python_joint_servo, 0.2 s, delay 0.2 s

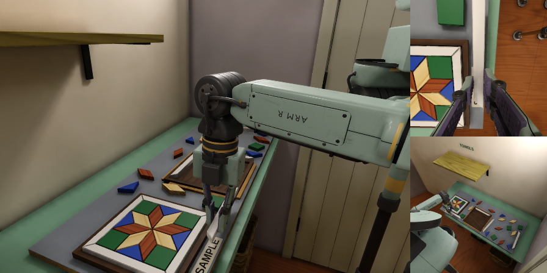R joints -108 96 83 124 81 92 72, 504 278 830, 0 0 -100, -100 -2 0, 16. Torso joints 596. Base. Camera 371 670 1164, 36 -86 -37, -92 -39 2
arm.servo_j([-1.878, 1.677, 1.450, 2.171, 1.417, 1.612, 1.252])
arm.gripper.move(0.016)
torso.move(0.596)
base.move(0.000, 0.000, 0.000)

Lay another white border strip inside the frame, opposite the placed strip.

arm.servo_j([-1.742, 1.705, 1.433, 2.338, 1.378, 1.573, 0.956])
arm.gripper.move(0.009)
